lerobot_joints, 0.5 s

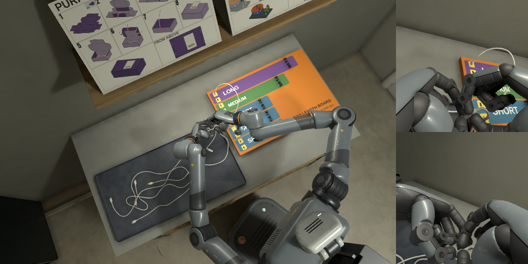R joints 32 80 -42 124 46 -37 84, 599 -181 127, 17 54 -83, 98 -12 12, 0, tips 16 36 108, 24 52 108, 6 45 64, -13 42 57. L joints 57 12 -37 75 72 -68 55, 596 -177 117, -54 -65 -53, -84 38 38, 0, tips 17 -36 107, 25 -56 110, 6 -45 64, -14 -43 57. Torso joints 586. Base. Camera 325 154 1508, 22 -19 -96, -78 -62 -5
{"right_j1.pos": 31.5, "right_j2.pos": 79.6, "right_j3.pos": -41.7, "right_j4.pos": 124.1, "right_j5.pos": 45.7, "right_j6.pos": -36.9, "right_j7.pos": 83.8, "right_grip.pos": 0, "right_thumb_x.pos": 16.4, "right_thumb_y.pos": 35.8, "right_thumb_z.pos": 107.6, "right_index_x.pos": 24.4, "right_index_y.pos": 52.3, "right_index_z.pos": 108.2, "right_middle_x.pos": 5.6, "right_middle_y.pos": 45.0, "right_middle_z.pos": 63.6, "right_ring_x.pos": -13.5, "right_ring_y.pos": 42.3, "right_ring_z.pos": 56.8, "left_j1.pos": 57.4, "left_j2.pos": 11.5, "left_j3.pos": -36.7, "left_j4.pos": 74.9, "left_j5.pos": 72.3, "left_j6.pos": -68.0, "left_j7.pos": 55.3, "left_grip.pos": 0, "left_thumb_x.pos": 17.5, "left_thumb_y.pos": -36.0, "left_thumb_z.pos": 106.6, "left_index_x.pos": 24.7, "left_index_y.pos": -55.9, "left_index_z.pos": 109.9, "left_middle_x.pos": 5.6, "left_middle_y.pos": -44.6, "left_middle_z.pos": 63.8, "left_ring_x.pos": -13.6, "left_ring_y.pos": -42.9, "left_ring_z.pos": 56.7, "t1.pos": 586.2, "forward.pos": 0.0, "left.pos": 0.0, "turn_left.pos": 0.0}

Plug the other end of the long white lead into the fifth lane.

{"right_j1.pos": 31.6, "right_j2.pos": 79.6, "right_j3.pos": -41.8, "right_j4.pos": 124.0, "right_j5.pos": 45.7, "right_j6.pos": -37.0, "right_j7.pos": 83.7, "right_grip.pos": 0, "right_thumb_x.pos": 20.6, "right_thumb_y.pos": 54.0, "right_thumb_z.pos": 97.7, "right_index_x.pos": 23.5, "right_index_y.pos": 39.2, "right_index_z.pos": 98.9, "right_middle_x.pos": 5.6, "right_middle_y.pos": 44.8, "right_middle_z.pos": 64.1, "right_ring_x.pos": -13.3, "right_ring_y.pos": 41.5, "right_ring_z.pos": 57.5, "left_j1.pos": 57.3, "left_j2.pos": 11.6, "left_j3.pos": -36.8, "left_j4.pos": 75.1, "left_j5.pos": 72.2, "left_j6.pos": -68.0, "left_j7.pos": 55.3, "left_grip.pos": 9, "left_thumb_x.pos": 17.4, "left_thumb_y.pos": -27.7, "left_thumb_z.pos": 106.7, "left_index_x.pos": 25.9, "left_index_y.pos": -65.6, "left_index_z.pos": 109.0, "left_middle_x.pos": 5.6, "left_middle_y.pos": -43.6, "left_middle_z.pos": 68.8, "left_ring_x.pos": -13.6, "left_ring_y.pos": -41.9, "left_ring_z.pos": 60.7, "t1.pos": 586.2, "forward.pos": 0.0, "left.pos": 0.0, "turn_left.pos": 0.0}
